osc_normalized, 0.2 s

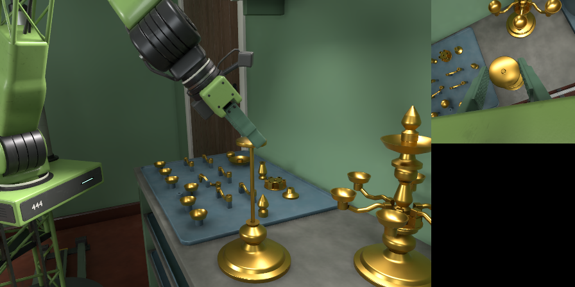R 852 -110 1016, 52 34 -79, 55 -83 1, 54. Base. Camera 1014 -697 1170, -37 89 -25, 93 37 -5

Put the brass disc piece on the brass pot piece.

[0.000, -0.001, -0.220, 0.000, 0.000, 0.000, 0.16, 0.000, 0.000, 0.000]
